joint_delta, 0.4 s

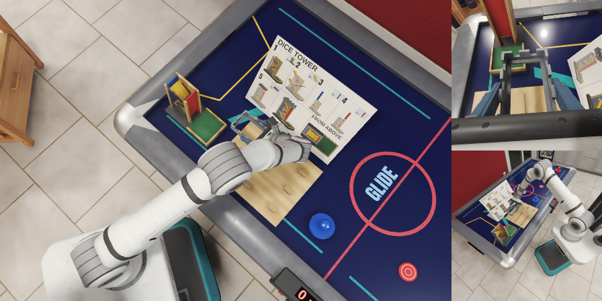R joints 77 58 84 53 67 40, 348 -518 920, 67 37 -65, 48 -88 0, 77. Torso joints 588. Base. Camera -57 -289 2103, 29 -10 -95, -31 -95 0

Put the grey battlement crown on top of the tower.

R430400598544469529494
